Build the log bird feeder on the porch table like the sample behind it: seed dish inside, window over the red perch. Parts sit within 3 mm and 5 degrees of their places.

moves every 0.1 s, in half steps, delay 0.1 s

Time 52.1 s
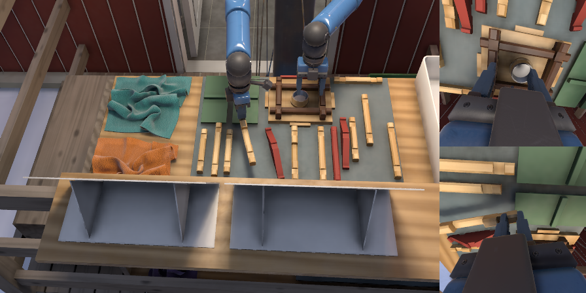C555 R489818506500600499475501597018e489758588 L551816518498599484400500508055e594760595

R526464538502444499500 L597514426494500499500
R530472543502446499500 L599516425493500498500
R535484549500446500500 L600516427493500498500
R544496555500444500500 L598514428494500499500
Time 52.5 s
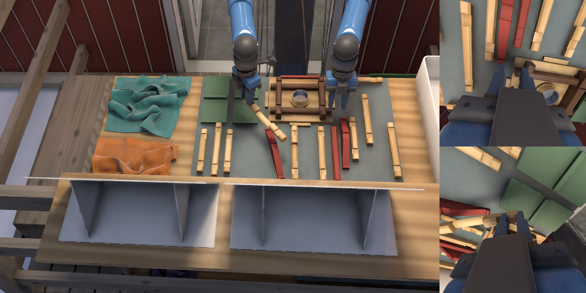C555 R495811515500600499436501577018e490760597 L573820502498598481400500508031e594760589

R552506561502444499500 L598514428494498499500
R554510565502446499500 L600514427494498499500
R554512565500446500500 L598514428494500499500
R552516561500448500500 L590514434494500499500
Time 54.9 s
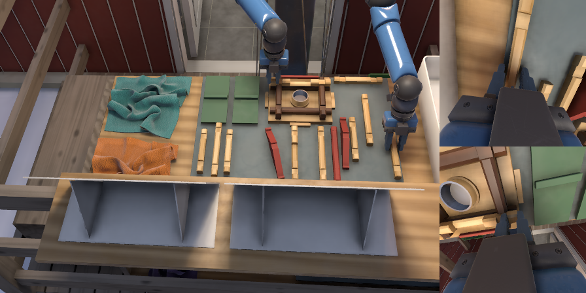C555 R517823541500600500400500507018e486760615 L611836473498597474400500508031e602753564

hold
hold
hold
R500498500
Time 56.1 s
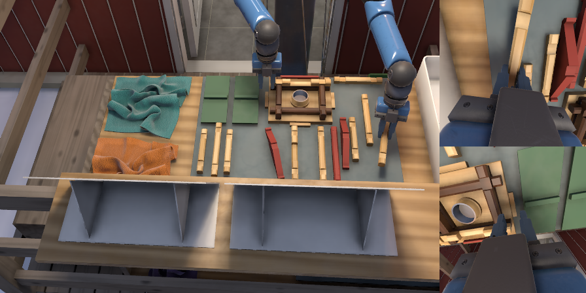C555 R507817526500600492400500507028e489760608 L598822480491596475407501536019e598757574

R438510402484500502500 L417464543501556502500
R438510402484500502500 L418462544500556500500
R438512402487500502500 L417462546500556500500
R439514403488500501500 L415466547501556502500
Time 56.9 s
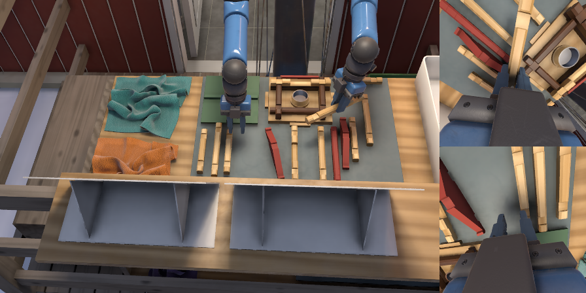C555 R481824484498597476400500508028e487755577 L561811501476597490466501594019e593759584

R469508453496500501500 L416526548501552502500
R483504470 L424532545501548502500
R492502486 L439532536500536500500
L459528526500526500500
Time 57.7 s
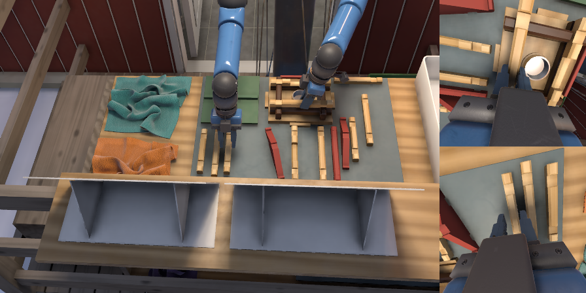C555 R476825476498597475400500508028e485751569 L541821512474597502508500600019e589758583

hold
hold
R500506503 L500502500
R500514503 L500506500500498503500
R498524501498500501500 L500508500
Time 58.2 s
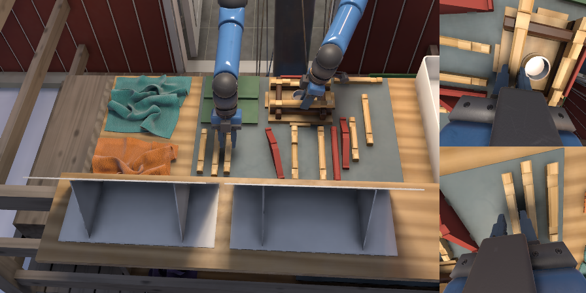C555 R476826477498597475400500508028e485751569 L541821512474597502508500600019e589758584

R498532501 L501512502
R500534500 L501512502
R500530500 L500512500
R500520500 L500508500
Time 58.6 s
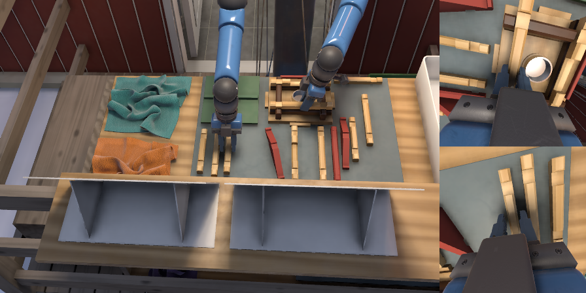C555 R476833477497597474400499508028e485750567 L541824512473596501507501600019e589758584

R500512500500500500471 L500504500500500500510
hold
hold
hold
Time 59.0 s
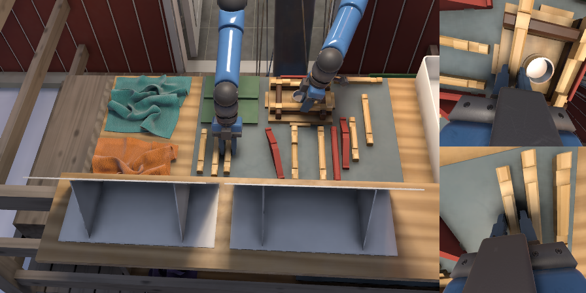C555 R476836477497597474400499508026e485750566 L541825512473596501507501600019e589758583

hold
hold
hold
hold
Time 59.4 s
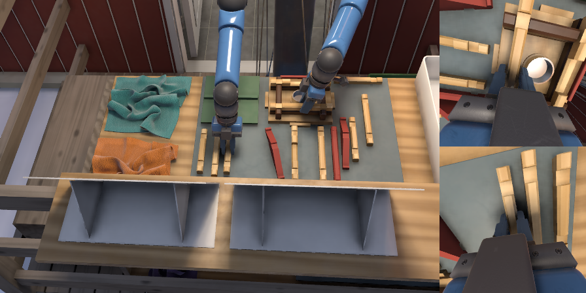C555 R476836477497597474400499508019e485750566 L541825512473596501507501600029e589758584

hold
R501490502 L498492501
R502480503 L500482500
R511464512 L505470496499500498500
R523450523 L512462493499500496500
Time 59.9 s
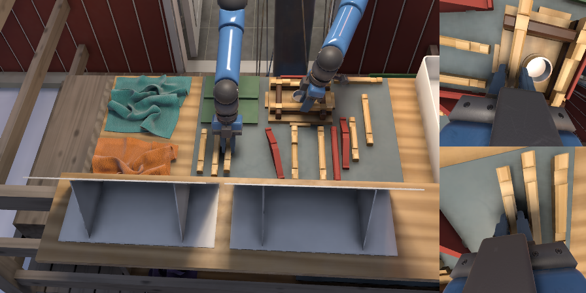C555 R477831478498597474400499508019e485752569 L541821512474597501507501600029e590759584

R540442540 L528460481499500486500
R557436552 L546464468499500478540
R567436562 L565478453499500476540
R573440570 L581494441501500474540
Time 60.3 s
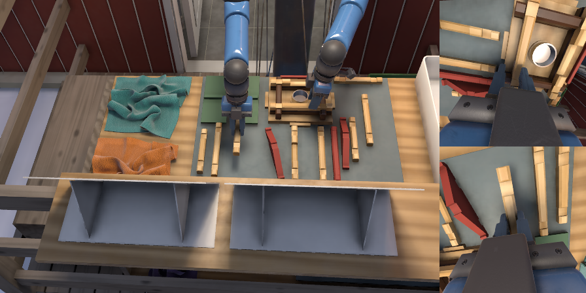C555 R488817489497596474400499508019e489757584 L551814505487599500507501600029e588757579

R574452574 L588506438500500480540
R574466577 L590514437499500486540
R574484584 L585520440498500491540
R575502589 L575524446
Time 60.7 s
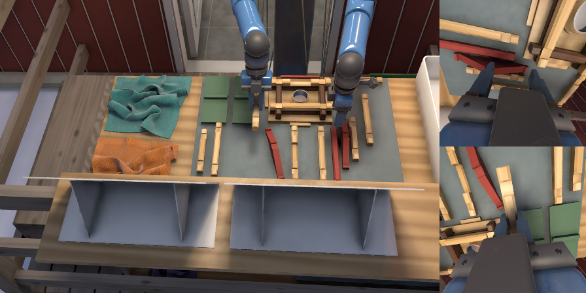C555 R504809506497596474400499508019e491760600 L570817491499600500507500600082e589754569

R569516588 L559524458
R564526584 L541522471499500498500
R549530568 L522518486
R535528549 L508512494
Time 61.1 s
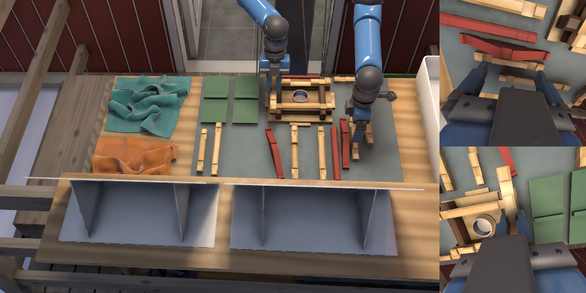C555 R518814524497596474400499508019e487760612 L580822484499600500507500600094e592752563

R522522529 L500506497
R510516513
R502508503 L500500500
hold
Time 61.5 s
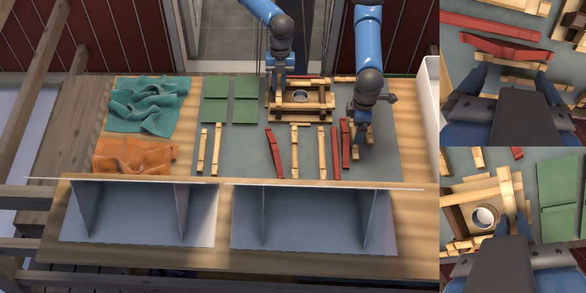C555 R521818528497597474400499508019e486760614 L580823484499600500507500600094e591752562

hold
hold
R500502500 L500506500
R502506499 L500514500
R502510499 L499522498
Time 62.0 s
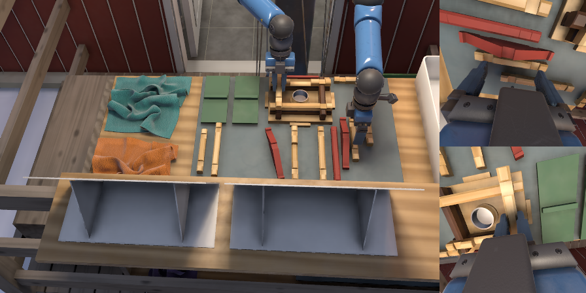C555 R521818528497597474400499508019e486760614 L580824484499600500507500600094e591752562

R500512500 L499530498
R500512500 L499532498
R500510500497500500500 L500530500
R500508500 L500520500
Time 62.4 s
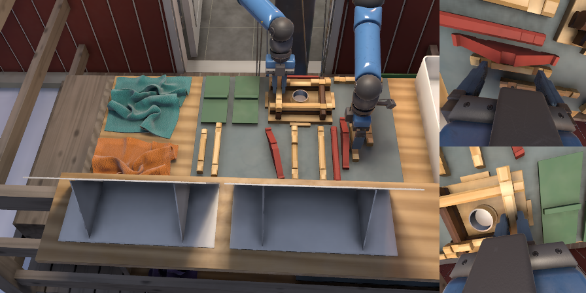C555 R521821527497596474400499508019e486760614 L580830484499600500507500600094e591751560

R501506502500500500510 L500512500500502500460
R501502502 L500504500500502500460
R500500500 L500502500500500500460
L500500500499500498460
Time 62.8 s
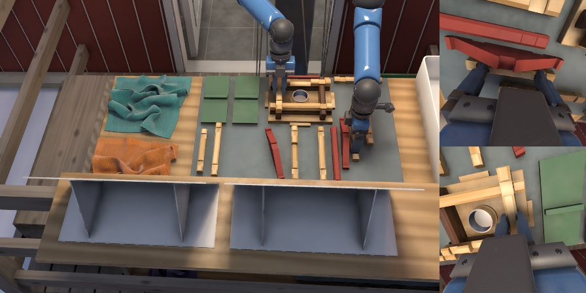C555 R521822527497596473400500508023e486760614 L580833484499600500508500600089e591750559

L500500500499500498490
L500500500500500500490
R500498500 L500498500500500500490
R500490500 L500492500
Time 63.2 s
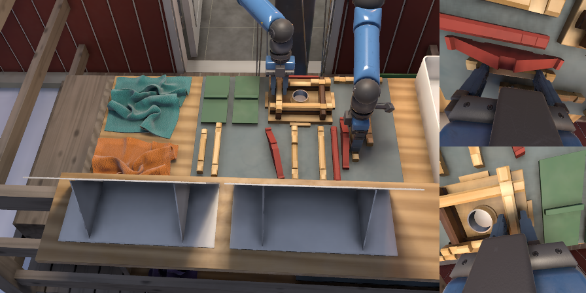C555 R521822527498596473400500508029e486760614 L580833484500600500508500600088e591751559

R500480500 L501482502
R502468499500496500500 L500466503
R502458496500490500500 L500452503
R504460489500478500500 L498442504
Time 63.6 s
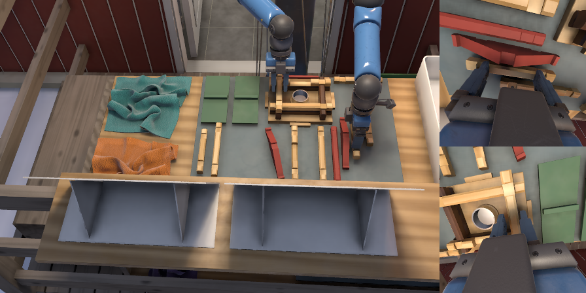C555 R521815527499596473400500504029e486760614 L580826484500600500508500600088e591752562

R510468480501466502495 L496436511
R514482472501454502500 L489442528
R515494471500446500500 L482454549
R514500469500442500500 L474466572
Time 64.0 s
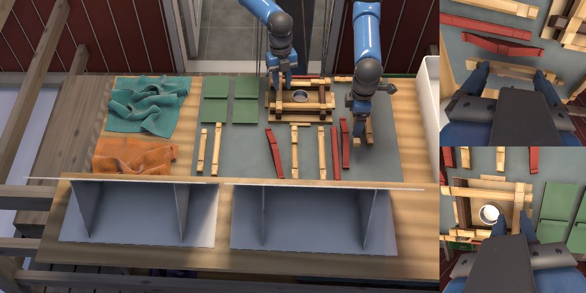C555 R524811521507596475404499471029e488760609 L578813490500600499508501600088e591755569

R514500469501440502500 L466476591
R515500471501440502500 L459486599
R517500470500440500500 L454494598
R516506465500440500500 L449504589
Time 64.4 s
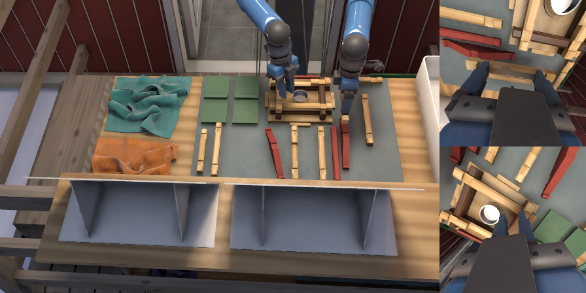C555 R528811514517597481428499431024e492760601 L569809511500600499508501600088e593759587

R514514459501440502500 L447514575
R514522452501440502500 L454522555
R513530448500442500500 L465524537
R511534449500448500500 L481520522
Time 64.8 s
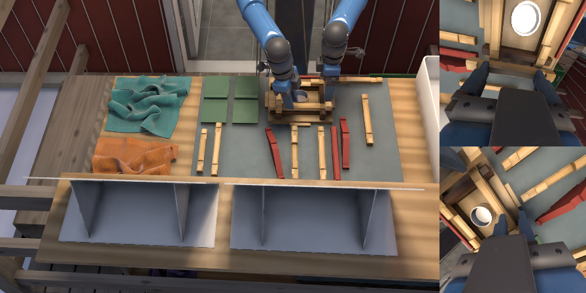C555 R531816504523597491466500406024e495757586 L559813524501600500508500600088e594760595

R508532454500454500500 L492514509
R506522468500468500500
R504512479500480500500
hold
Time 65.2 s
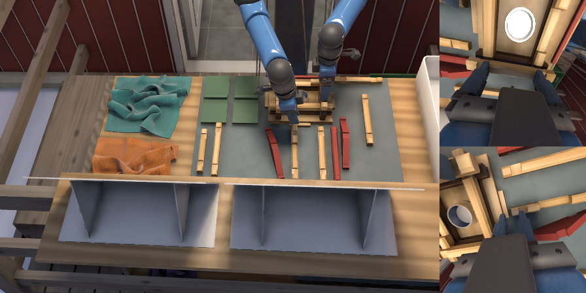C555 R532822496525597498492500400024e498753574 L558815524500600500508500600088e595760596

hold
hold
R500500500
hold
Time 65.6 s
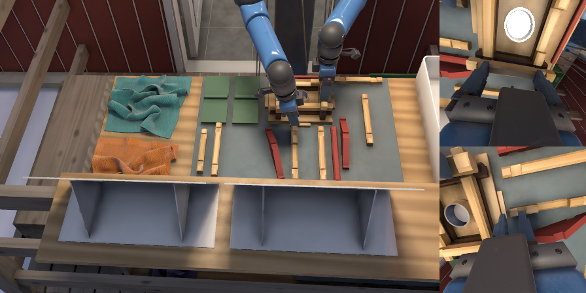C555 R532822496525597498493500400024e498753573 L558815525500600500508500600088e595760596

L500500500
R500504500 L500502500
R500510500498500501500 L500506500501500502500
R500516500 L500510500
R500522500 L500512500
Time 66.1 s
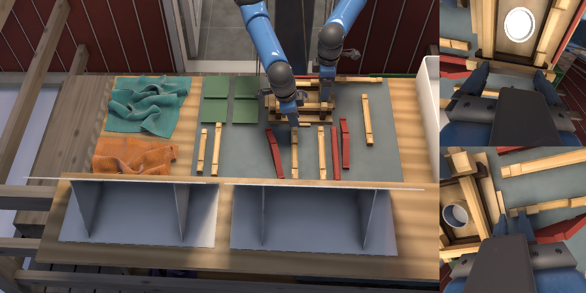C555 R532824496524597498493500400024e498753573 L558816525499600501508500600088e595760596

R500528500 L500514500
R500530500 L500512500
R500526500 L500508500
R500520500 L500506500
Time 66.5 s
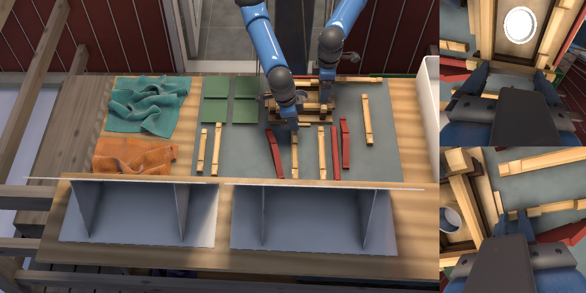C555 R532830496524597498493500400024e499752572 L558819524499600500508500600088e595760596

R500514500
R500508500500500500476 L501500502501500502510
R500504500
hold
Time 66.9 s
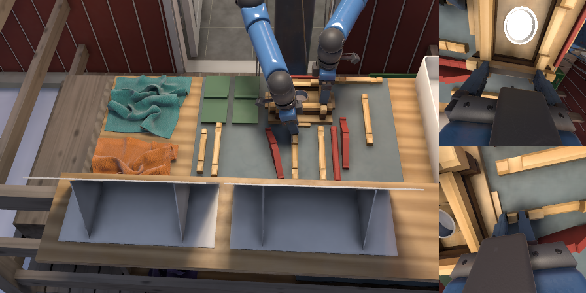C555 R532833496524597498493500400024e499752571 L558819524499600501508500600088e595760596

hold
hold
hold
R500500500 L500498500
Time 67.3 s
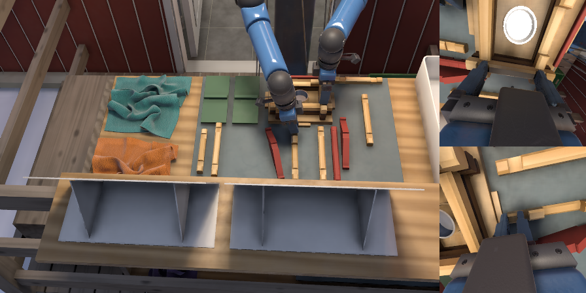C555 R532833496524597498493499400019e499752571 L558819525499600501508499600094e595760596

R500492500 L500492500
R500480500501502502500 L499482498
R504458499506508501500 L497474500504494505500
R510436500513512500500 L494468499510488510500
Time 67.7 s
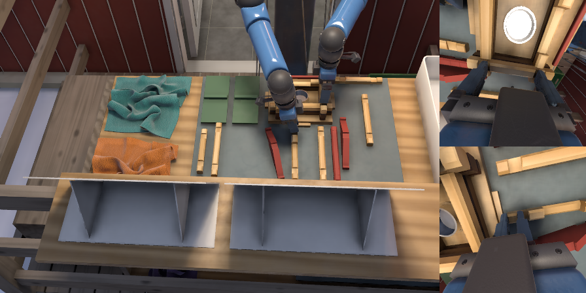C555 R532829496524597499491501400019e499752571 L558817524498600501507499600094e595760595

R517416500522520499500 L492468496515482516500
R526402498530530497500 L488472494523476523460
R532394496538536497500 L484478492527470529460
R534392495542540496500 L483482490529466531460
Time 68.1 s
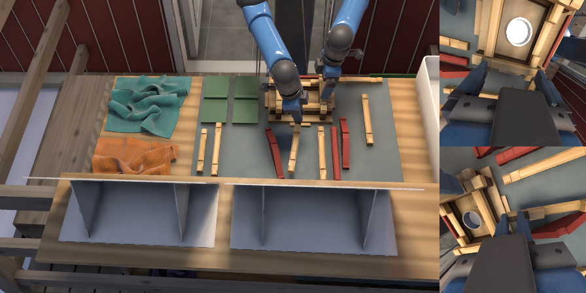C555 R537810496526596511473519406019e501748564 L556810524482597513492485599094e593760590

R529400495542542496500 L483482490530464533500
R523412497542542496500 L482480489531464534460
R514432495542542496500 L480480490531464534468
R501452492542540496500 L482480489530464533500
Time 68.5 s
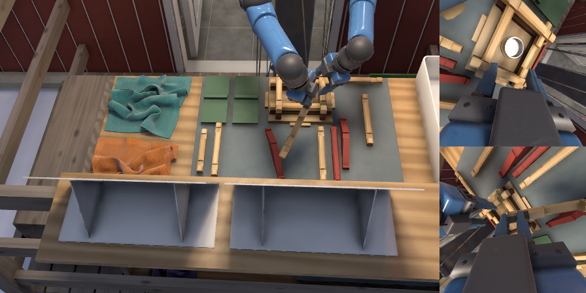C555 R543789494535588531446546429019e502740552 L552806521453584526474458587052e594759584

R493470490542540496500 L483480488530464533500
R489484488542542496500 L484480485530464533500
R488490487540542497500 L484480485530464533500
R486490485540542497500 L484478485530464533500
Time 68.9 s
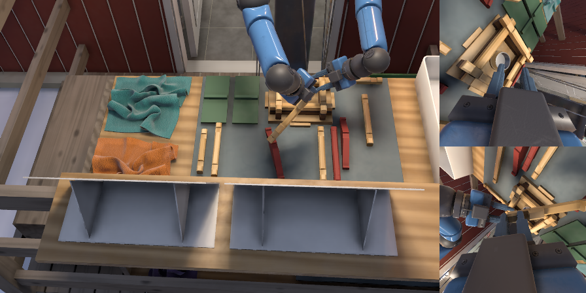C555 R541784492550574544431565468019e499733544 L548802518426562526466432565032e596759582

R485488486539542495500 L485478484530464533500
R486488485539542495500 L487478482528464534500
R486488485540540497500 L487478482528464534500
R485488484540540497500 L487478480530464533500
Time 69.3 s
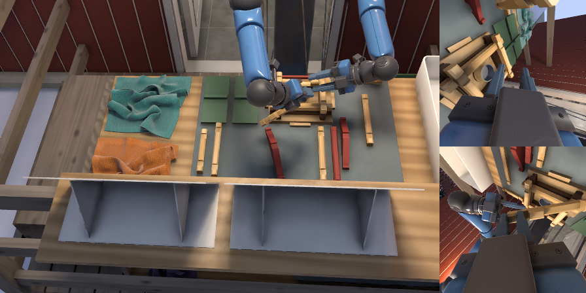C555 R538781489567558546430570513019e493728538 L545797514408536514472412538032e597759584

R485490481540542497500 L487478480530464533500
R485490481540542497500 L490480480530466533500
R485490481540542497500 L494482482526468531500
R485490481540540497500 L495484486521474524500
